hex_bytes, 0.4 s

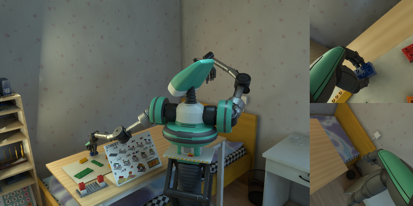R 400 383 1911, 0 100 0, 36 0 93, 96, tips 15 -12 123, 21 106 124, 4 106 125, -13 107 122, -28 104 102. L -540 930 1844, 2 100 0, 61 -1 -79, 26, tips 15 -27 124, 24 -68 125, 6 -68 125, -10 -41 57, -21 -41 52. Base. Camera 971, -1 27 96, 100 4 0

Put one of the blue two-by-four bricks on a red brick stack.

800800800800800800000800800800800800800800800800800800800800800800686A15625800800800E298008008008008008008008008007FC7F17F9800800800800800800
